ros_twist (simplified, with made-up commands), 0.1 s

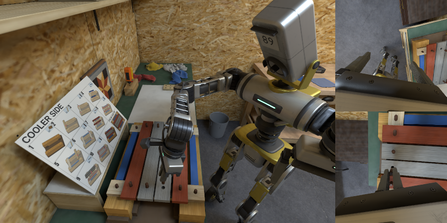R 577 -23 220, 25 -8 -97, -33 -94 0, 10. L 387 264 389, 0 0 -100, 46 -89 0, 110. Base. Camera 729 268 737, -41 -69 -60, -85 52 -1

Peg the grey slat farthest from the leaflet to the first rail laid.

right_twist: {linear: {x: 0.009, y: -0.003, z: -0.073}, angular: {x: 0.00, y: 0.00, z: 0.00}}
right_gripper: {position: 0.000}
left_twist: {linear: {x: 0.000, y: 0.000, z: 0.000}, angular: {x: 0.00, y: 0.00, z: 0.00}}
left_gripper: {position: 0.110}
cmd_vel: {linear: {x: 0.000, y: 0.000}, angular: {z: 0.00}}
